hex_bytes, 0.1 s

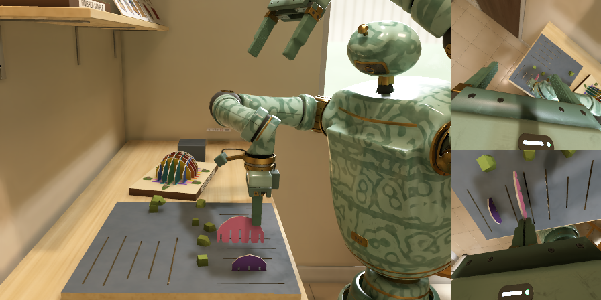R 76 391 867, -1 100 -1, -1 1 100, 2. L 81 17 751, -48 85 -23, -43 0 90, 110. Base. Camera 490, 0 26 97, 100 -2 0

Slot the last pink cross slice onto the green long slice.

87D9057D980A80282EFF1800800800800800800000800800800
